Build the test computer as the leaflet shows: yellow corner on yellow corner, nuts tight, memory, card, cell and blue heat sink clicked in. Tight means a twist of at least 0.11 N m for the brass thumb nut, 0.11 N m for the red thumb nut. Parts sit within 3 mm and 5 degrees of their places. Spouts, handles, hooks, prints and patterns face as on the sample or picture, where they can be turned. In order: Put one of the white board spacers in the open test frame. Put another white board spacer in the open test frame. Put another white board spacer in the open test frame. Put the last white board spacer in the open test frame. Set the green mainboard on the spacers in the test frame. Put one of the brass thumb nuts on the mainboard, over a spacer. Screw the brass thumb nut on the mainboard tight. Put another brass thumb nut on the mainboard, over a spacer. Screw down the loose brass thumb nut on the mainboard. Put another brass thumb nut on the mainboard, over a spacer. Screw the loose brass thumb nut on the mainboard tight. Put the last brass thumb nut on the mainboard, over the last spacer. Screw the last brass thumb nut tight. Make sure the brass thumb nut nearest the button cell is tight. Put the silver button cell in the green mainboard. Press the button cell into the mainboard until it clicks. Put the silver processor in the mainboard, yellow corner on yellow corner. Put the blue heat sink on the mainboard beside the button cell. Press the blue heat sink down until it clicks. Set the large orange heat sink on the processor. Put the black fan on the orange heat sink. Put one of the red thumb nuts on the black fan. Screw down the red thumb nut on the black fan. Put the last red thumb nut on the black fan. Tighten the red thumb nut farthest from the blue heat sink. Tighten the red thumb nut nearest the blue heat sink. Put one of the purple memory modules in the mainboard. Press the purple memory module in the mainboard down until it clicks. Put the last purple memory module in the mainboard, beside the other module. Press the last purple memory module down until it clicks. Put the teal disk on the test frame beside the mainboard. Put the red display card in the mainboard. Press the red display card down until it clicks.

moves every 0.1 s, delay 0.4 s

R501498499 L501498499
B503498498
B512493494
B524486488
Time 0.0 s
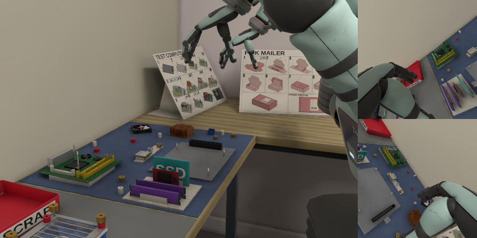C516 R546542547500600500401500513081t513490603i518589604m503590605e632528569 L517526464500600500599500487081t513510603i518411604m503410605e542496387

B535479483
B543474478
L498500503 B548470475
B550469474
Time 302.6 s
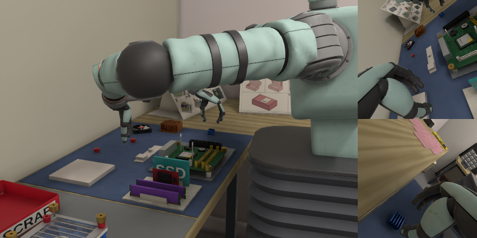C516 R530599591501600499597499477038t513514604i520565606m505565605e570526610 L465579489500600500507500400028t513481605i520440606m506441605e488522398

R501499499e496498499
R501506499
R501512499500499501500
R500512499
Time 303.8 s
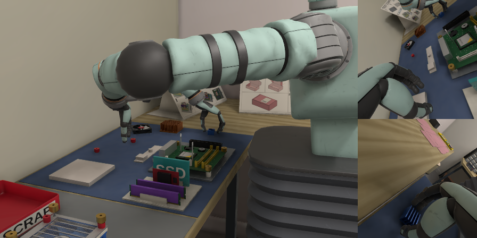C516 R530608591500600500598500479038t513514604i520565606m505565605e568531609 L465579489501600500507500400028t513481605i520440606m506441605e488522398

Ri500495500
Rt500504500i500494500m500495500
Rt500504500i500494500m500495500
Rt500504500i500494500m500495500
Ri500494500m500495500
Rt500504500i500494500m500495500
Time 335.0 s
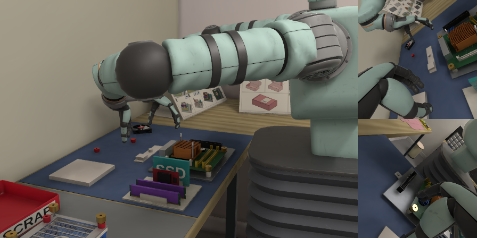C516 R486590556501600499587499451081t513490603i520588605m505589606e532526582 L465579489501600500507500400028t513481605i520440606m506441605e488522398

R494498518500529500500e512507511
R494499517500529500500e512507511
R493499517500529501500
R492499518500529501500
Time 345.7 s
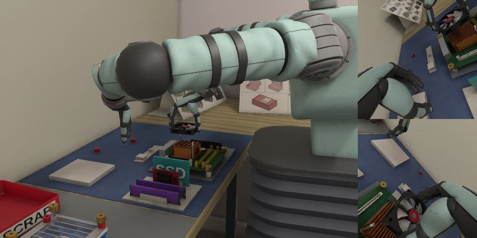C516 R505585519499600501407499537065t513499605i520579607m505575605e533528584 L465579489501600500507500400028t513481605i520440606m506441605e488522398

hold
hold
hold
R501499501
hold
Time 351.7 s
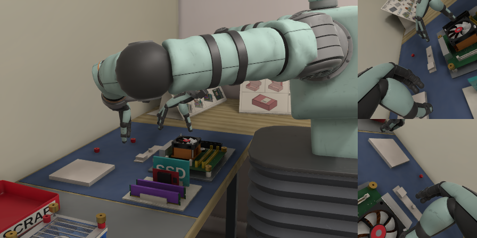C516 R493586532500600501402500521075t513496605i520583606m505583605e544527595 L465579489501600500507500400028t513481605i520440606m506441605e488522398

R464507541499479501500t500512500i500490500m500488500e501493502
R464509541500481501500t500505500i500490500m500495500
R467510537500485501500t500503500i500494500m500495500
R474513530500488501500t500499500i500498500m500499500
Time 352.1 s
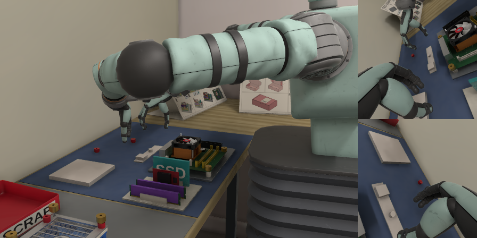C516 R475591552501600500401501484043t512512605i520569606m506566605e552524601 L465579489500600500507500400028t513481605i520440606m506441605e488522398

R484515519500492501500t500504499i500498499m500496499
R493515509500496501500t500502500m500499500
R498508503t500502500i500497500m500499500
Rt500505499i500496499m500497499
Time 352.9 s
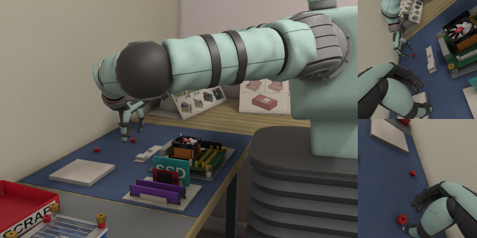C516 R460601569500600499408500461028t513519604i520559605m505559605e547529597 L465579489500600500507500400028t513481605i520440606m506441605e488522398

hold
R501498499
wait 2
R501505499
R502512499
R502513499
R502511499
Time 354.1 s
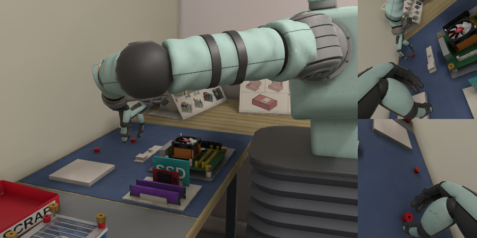C516 R460607569500600500408500461028t513519604i520560605m506560605e546533596 L465579489501600500507500400028t513481605i520440606m506441605e488522398

hold
hold
Rt500503500i500497500m500498500
Rt500505500i500495500m500495500
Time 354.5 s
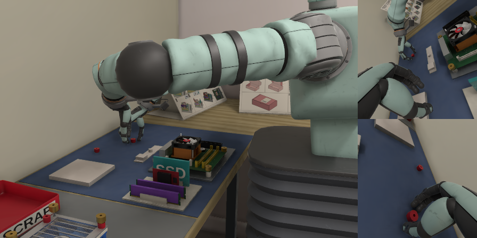C516 R460609568500600500408500462028t513519604i520560605m506560605e546534595 L465579489501600500507500400028t513481605i520440606m506441605e488522398

hold
Rt500504500i500495500m500495500
Rt500504500i500495500m500495500
Ri500495500m500495500
Rt500504500i500495500m500495500
Rt500499500i500495500m500501500
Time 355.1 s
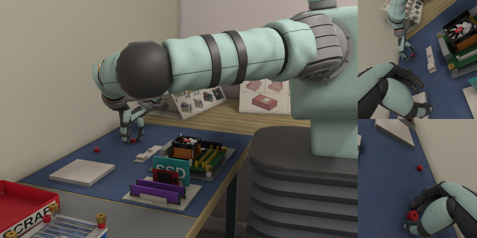C516 R460609568500600500408500461020t513523604i520555605m505556605e546534595 L465579489501600500507500400028t513481605i520440606m506441605e488522398

Ri500494500m500501500
Rt500505499i500499499m500498499
Rt501507498m500496499
hold
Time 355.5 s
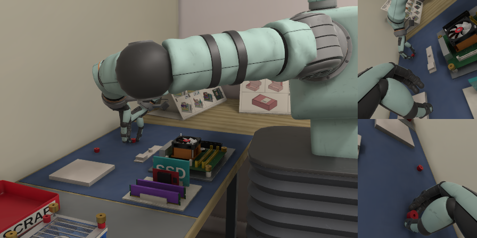C516 R460609568500600500408500461013t513525605i520550606m506552606e546534595 L465579489501600500507500400028t513481605i520440606m506441605e488522398

Ri499500500
Rt500504499i499498500
hold
R501497500
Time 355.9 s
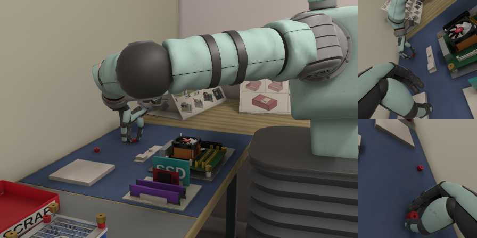C516 R460609568500600500408500461012t513526604i520549605m506552605e546534595 L465579489501600500507500400028t513481605i520440606m506441605e488522398

R502490499500499500500
R504482496500498500500
R513475488500494500500
R523471479500489500500
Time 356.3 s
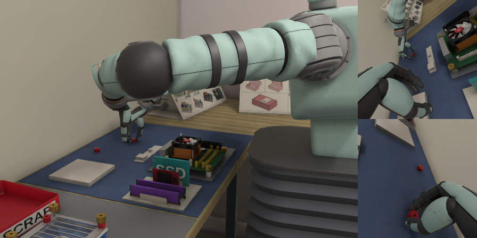C516 R460608569500600500408500461012t513526604i520549606m506552606e546534595 L465579489501600500507500400028t513481605i520440606m506441605e488522398

R532472470500484500500
R538477464500479500500e512486510
R540479462500476499500e509488507
R540479461499475499500e507491505
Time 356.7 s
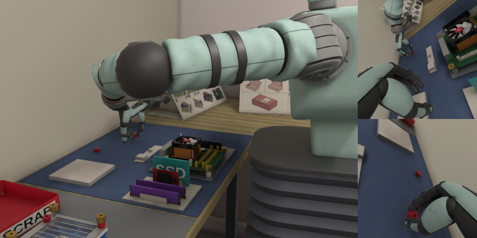C516 R464600565500600500411500455012t513526604i520549605m506552606e549528599 L465579489501600500507500400028t513481605i520440606m506441605e488522398

R541480461499475499500
R541481461500476499500
R538485464500480499500
R534491468499485499500
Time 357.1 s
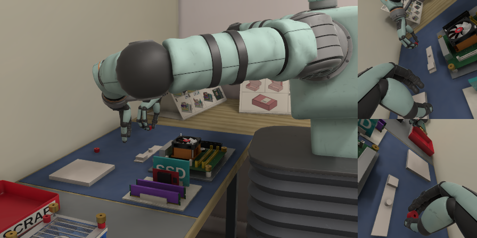C516 R480590550500600500429500429012t513526604i520549605m506552606e555522603 L465579489501600500507500400028t513481605i520440606m506441605e488522398

R524501477499490499500
R514508487499495499500t499504499
R506506494499498500500
R502502498500499500500
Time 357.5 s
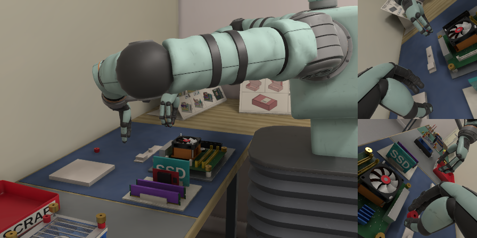C516 R497584534500600501455500410012t513526604i520549605m506552606e555519604 L465579489501600500507500400028t513481605i520440606m506441605e488522398

hold
hold
R502500499499500503500
R502502499499500506500
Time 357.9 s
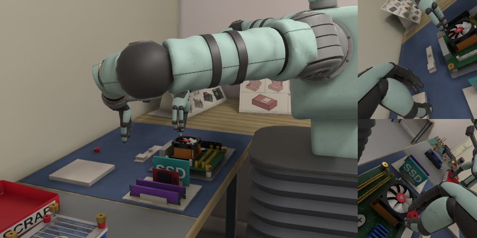C516 R502586529500600500462500407012t513526604i520549605m506552606e555522604 L465579489501600500507500400028t513481605i520440606m506441605e488522398

R502502500
R501502500500500502500
R501503500
R501503499
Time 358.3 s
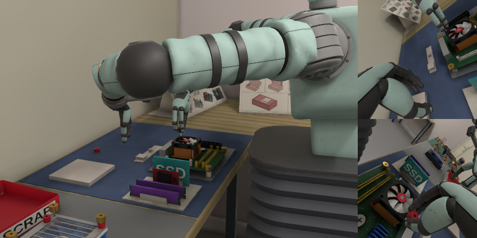C516 R502587529497600499462498407012t513526604i520549605m506552606e556523604 L465579489501600500507500400028t513481605i520440606m506441605e488522398

R501501499
hold
hold
Rt500502500i500499500m500498500
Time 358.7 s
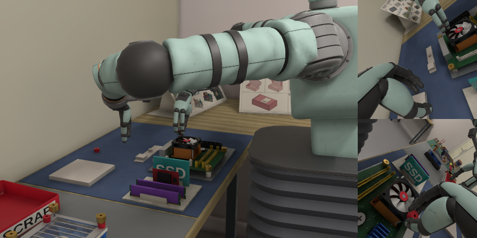C516 R502589529494600499462497407012t513526604i520549605m506552606e556524604 L465579489501600500507500400028t513481605i520440606m506441605e488522398

Rt501500500i500500501m500499500
Rt500499500i500501500m500501500
Rt500498500i500502500m500502500
Rt500498500i500503500m500503500
Rt500497500i500504500m500503500
Rt500492500i500511500m500508500
Rt500487500i500515500m500512500
Ri500515500m500512500
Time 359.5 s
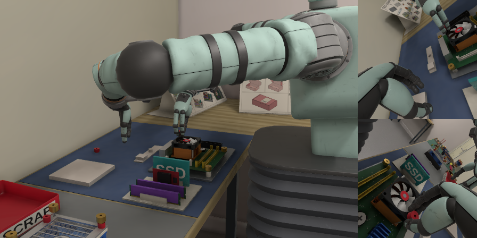C516 R502589529494600499462497407016t513524605i520550606m506554606e556524604 L465579489501600500507500400028t513481605i520440606m506441605e488522398

Rm500508499
hold
hold
hold
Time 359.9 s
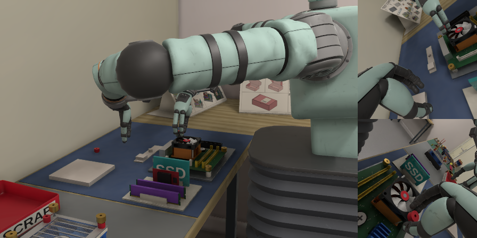C516 R502589529494600499462497407034t513515605i520562606m506563606e556524604 L465579489501600500507500400028t513481605i520440606m506441605e488522398

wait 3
R501498500505499497500
R500496500514496493500
R499494499520495490500
R499493499522495489500
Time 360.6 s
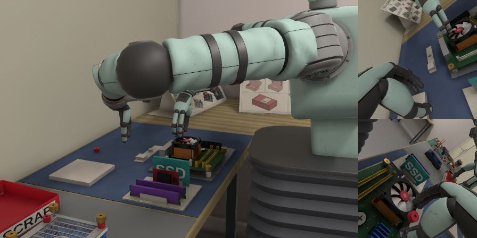C516 R502589529494600499462497407046t512510605i520568606m506568605e556524604 L465579489501600500507500400028t513481605i520440606m506441605e488522398

R507494502517496491500
R519496507508498496500
R516497509
R498498510
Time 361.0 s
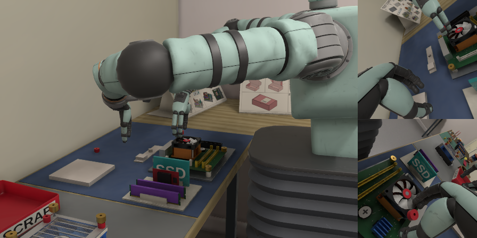C516 R502588530505598521469522408046t513510605i520568606m506568605e544516597 L465579489501600500507500400028t513481605i520440606m506441605e488522398

R482499509
R473500509m498495500
R481501501m497490500
R500500485i498493500m499495500e489497490
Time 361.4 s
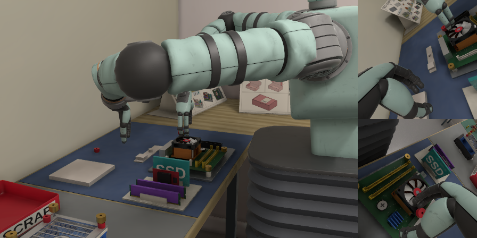C516 R506586533510594532473534410048t513510605i520569606m507573605e545514597 L465579489500600500507500400028t513481605i520440606m506441605e488522398

R518498483i499495499m500499500
R529498499i500498500m500501500
R520498510500500500500i500500499
R498499511i500501500
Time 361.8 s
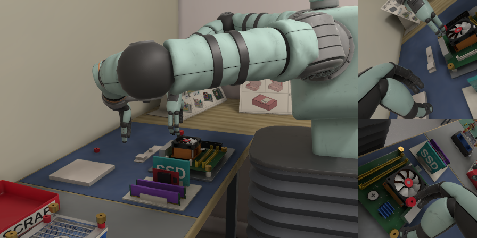C516 R499587533511594532473534410046t512510605i520570606m505568605e541514594 L464580489501600500507500400028t513481605i520440606m506441605e488522398

R481500510
R473500510
R482500501m498491499
R501500485i498493500m500496500
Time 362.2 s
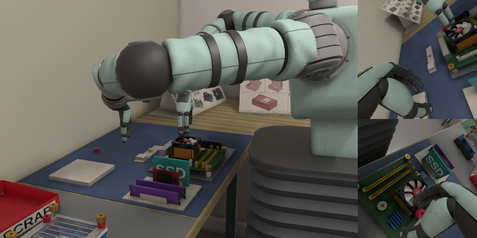C516 R507586533510594532473534410047t512510605i520567605m506571606e545513597 L465579489500600500507500400028t513481605i520440606m506441605e488522398

R518499484m500499500
R528497499i500499500m500501500
R520497510
R498499511
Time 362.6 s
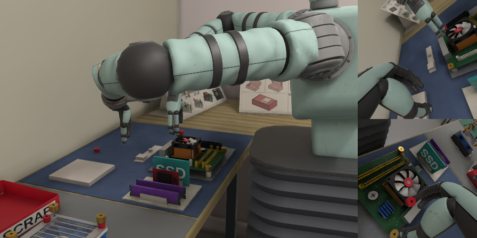C516 R499587533511594532473534410046t512510605i520570605m505568605e541514594 L464580489501600500507500400028t513481605i520440606m506441605e488522398

R480500509
R473500510m499495500
R482500502m498491500
R501500485m499497500
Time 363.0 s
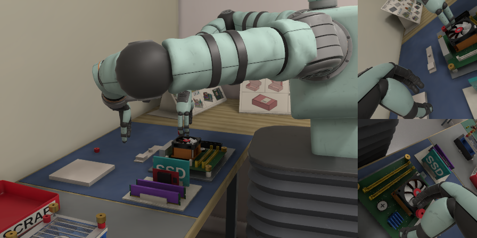C516 R507586533510594532473534410047t513510605i520568605m506571605e545513597 L465579489500600500507500400028t513481605i520440606m506441605e488522398

R518499483i499495500
R528498498i500499500m500501500
R519498510
R498498512
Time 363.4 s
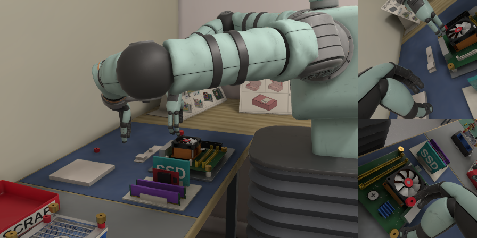C516 R499587532511594532473534410045t513510605i520569605m505567605e541514594 L464580489501600500507500400028t513481605i520440606m506441605e488522398

R481499510
R473500510
R482501501m498491499
R500500485i497493500m500496500
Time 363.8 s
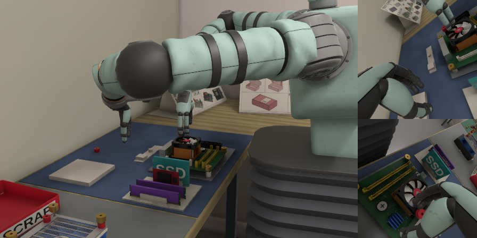C516 R506586533510594532473534410048t513510605i520568605m507573606e545513597 L465579489500600500507500400028t513481605i520440606m506441605e488522398

R518498483m500499500
R529498498m500501500
R519498510i500501500m500501500e512495510
R497498512i500501500
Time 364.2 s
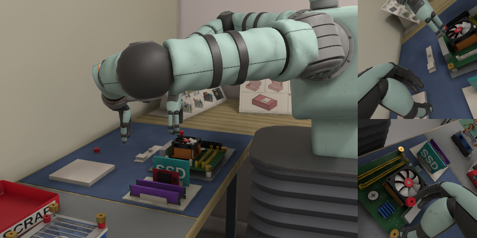C516 R499587533511594532473534410046t513510605i521570605m505568605e541514594 L464580489501600500507500400028t513481605i520440606m506441605e488522398

R481499510
R473500510
R482501501i500499500m498491499
R501500485m499496500
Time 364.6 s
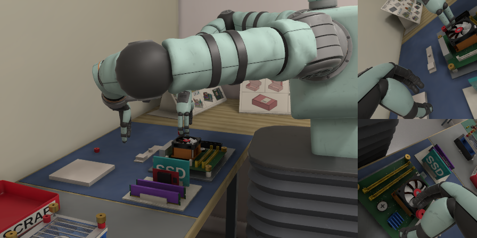C516 R507586533510594532473534410047t513510605i520568605m506571605e544512597 L465579489500600500507500400028t513481605i520440606m506441605e488522398

R511498479i499496500m500499500
Ri500499500m500501500
R504498496
hold
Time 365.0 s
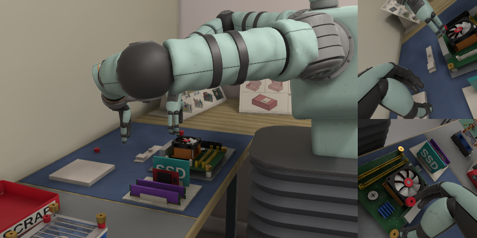C516 R499587532511594532473534410046t513510605i520569605m505567605e541513594 L464580489501600500507500400028t513481605i520440606m506441605e488522398

hold
hold
hold
R501499501
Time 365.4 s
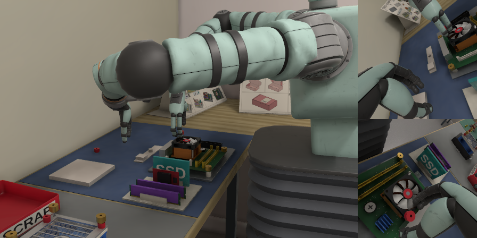C516 R502586528510594532473534410045t513510605i520568605m505568605e540513593 L465579489500600500507500400028t513481605i520440606m506441605e488522398

hold
hold
hold
R514499508
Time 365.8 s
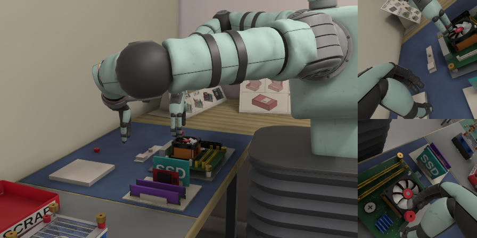C516 R501587528510594532473534410045t513510605i520568605m505568605e540513593 L465579489501600500507500400028t513481605i520440606m506441605e488522398

R524499515
R509499514
R488499510
R476499509m499495500
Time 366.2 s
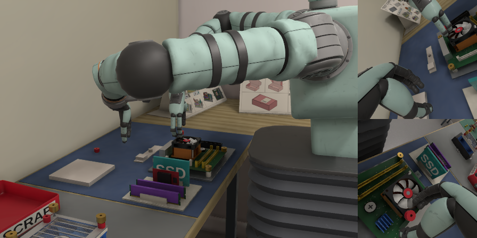C516 R504587530510594532473534410045t513510605i520568605m505568605e542513594 L465579489501600500507500400028t513481605i520440606m506441605e488522398

R475500508m498491500
R490500494m499492500
R510500481i497492500m500498500
R524498490i499497500m500501500
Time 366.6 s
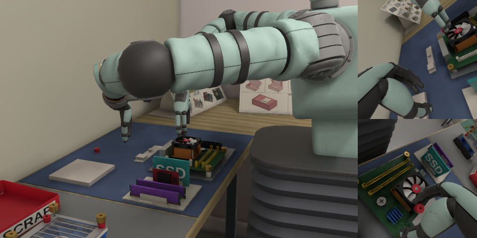C516 R502586534510594532474533409050t513510605i522572605m506573605e544513596 L465579489500600500507500400028t513481605i520440606m506441605e488522398

R527497506i500499500
R509498511
R487499510i500501500
R476500510i500501500m499496500
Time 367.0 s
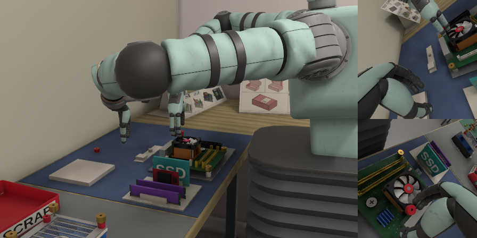C516 R503587531510594532473534410045t513510605i519567605m505567605e542513595 L464580489501600500507500400028t513481605i520440606m506441605e488522398

R475501508m498491499
R490500494m499492499
R510499481i498493501m500498500
R524498490i500497500m500501500e502494502
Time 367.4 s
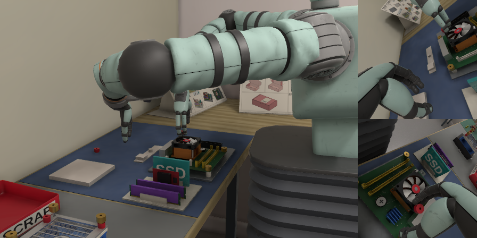C516 R502586534510594532474534410050t513510605i522572605m506574606e544513596 L465579489500600500507500400028t513481605i520440606m506441605e488522398

R527498506i500499500
R509498512m500501500
R487499511i500501500
R476500510
